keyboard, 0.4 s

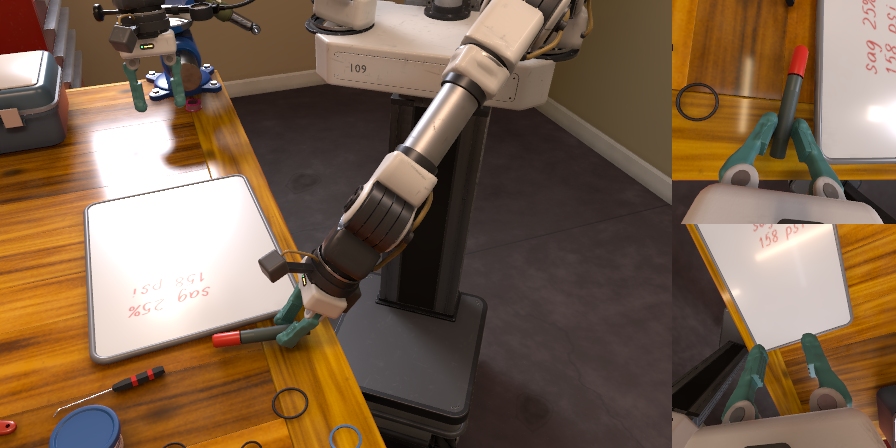R -256 350 747, 6 98 -18, -97 2 -26, 38. L -63 534 476, -56 82 -11, -19 0 98, 15. Camera 556, 0 61 79, 100 0 0

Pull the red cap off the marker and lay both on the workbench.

R> f12 s12 k2 q15 l1 L> a29 r53 w52 k1 e11 x4
